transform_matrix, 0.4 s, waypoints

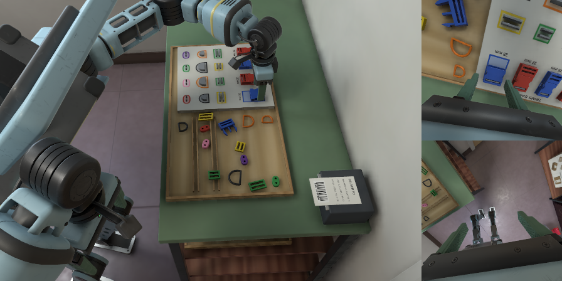R 396 -173 311, 0 0 -100, 0 -100 0, 110. L 555 450 64, 2 0 -100, -36 93 0, 57. Base. Camera 641 -337 907, -17 55 -82, 96 27 -2
right matrix: 1.000 0.000 0.000 0.396 0.000 -1.000 0.000 -0.173 0.000 0.000 -1.000 0.311; gripper: 0.110
left matrix: -0.931 -0.365 0.017 0.555 -0.365 0.931 0.002 0.450 -0.017 -0.005 -1.000 0.064; gripper: 0.057
base: 0.000 0.000 0.000

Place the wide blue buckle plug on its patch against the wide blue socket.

left matrix: -0.597 -0.802 0.007 0.533 -0.802 0.597 0.000 0.411 -0.004 -0.006 -1.000 0.076
